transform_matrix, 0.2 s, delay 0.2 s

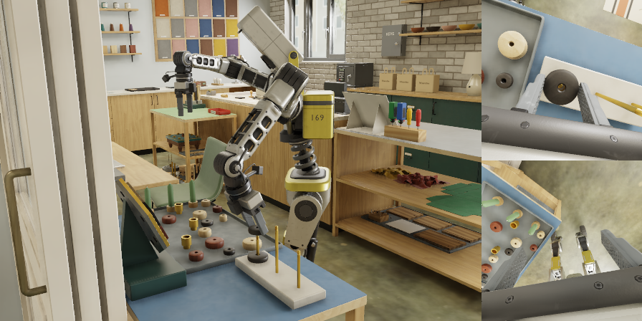R 465 -23 1183, 0 0 -100, 0 -100 0, 110. L 77 591 944, -29 -30 -91, -71 70 0, 49. Base. Camera -126 1788 1417, 19 -95 -23, -98 -19 -3
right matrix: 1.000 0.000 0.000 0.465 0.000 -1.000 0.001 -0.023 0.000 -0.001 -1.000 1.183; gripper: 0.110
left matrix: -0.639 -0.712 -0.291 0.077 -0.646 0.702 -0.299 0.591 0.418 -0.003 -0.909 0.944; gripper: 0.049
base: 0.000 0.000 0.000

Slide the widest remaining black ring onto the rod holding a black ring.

right matrix: 1.000 0.000 0.000 0.465 0.000 -1.000 0.000 -0.023 0.000 0.000 -1.000 1.183
left matrix: -0.638 -0.712 -0.293 0.076 -0.647 0.702 -0.298 0.592 0.418 -0.001 -0.908 0.941; gripper: 0.044
